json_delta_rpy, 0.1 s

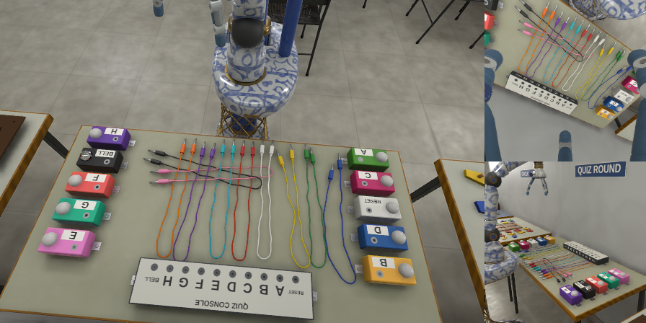R 389 -74 558, 0 0 -100, 0 100 0, 142, tips 0 -82 147, 71 41 147, -71 41 147. Base. Camera 858 25 844, -49 -1 -87, -8 100 3

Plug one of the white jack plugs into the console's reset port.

{"arm": {"position": {"x": 0.0, "y": 0.5, "z": -0.1}, "rotation": {"roll": 0.0, "pitch": 0.0, "yaw": -0.5}, "thumb": {"thumb_x": 0.0, "thumb_y": 2.5, "thumb_z": 0.0}, "index": {"index_x": -2.5, "index_y": -1.5, "index_z": 0.0}, "middle": {"middle_x": 2.5, "middle_y": -1.5, "middle_z": 0.0}}}
